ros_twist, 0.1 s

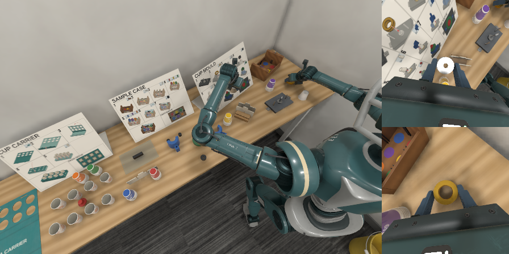R 720 -165 39, 58 -7 -82, -10 -100 1, 57. L 555 285 219, 37 -29 -88, -62 -79 0, 40. Base. Camera -109 512 936, 52 3 -85, -8 -99 -8

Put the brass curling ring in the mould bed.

right_twist: {linear: {x: -0.084, y: 0.078, z: 0.115}, angular: {x: 0.00, y: 0.00, z: -0.27}}
right_gripper: {position: 0.047}
left_twist: {linear: {x: 0.000, y: 0.000, z: 0.000}, angular: {x: 0.00, y: 0.00, z: 0.00}}
left_gripper: {position: 0.001}
cmd_vel: {linear: {x: 0.000, y: 0.000}, angular: {z: 0.00}}
